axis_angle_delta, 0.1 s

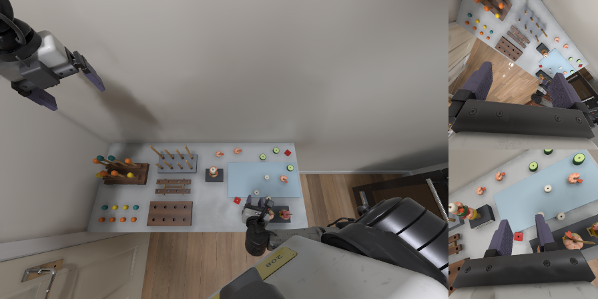R 183 -163 196, 59 -49 -64, -69 -72 -9, 40. L 593 134 637, 0 0 -100, 0 -100 0, 94. Base. Head -30 69. Camera 209 -28 925, 31 -18 -93, -50 -86 0

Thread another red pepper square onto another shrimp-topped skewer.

right position: 2.4 2.4 -3.8; rotation: 0.04 -0.36 -0.93 7.0
left position: 0.0 0.0 0.0; rotation: -0.24 0.97 -0.10 0.1
base: 0.0 0.0 0.0
